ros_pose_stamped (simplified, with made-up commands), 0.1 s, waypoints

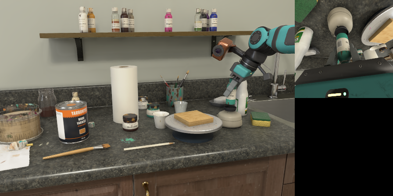R 572 39 131, 43 25 -87, -50 87 0, 34. Camera -156 655 337, 91 -34 -24, -36 -93 -2
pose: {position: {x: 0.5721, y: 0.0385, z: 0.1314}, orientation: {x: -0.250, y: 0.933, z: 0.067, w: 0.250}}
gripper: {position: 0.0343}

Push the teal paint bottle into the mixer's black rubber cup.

pose: {position: {x: 0.5722, y: 0.0385, z: 0.1187}, orientation: {x: -0.250, y: 0.933, z: 0.068, w: 0.249}}
gripper: {position: 0.0000}
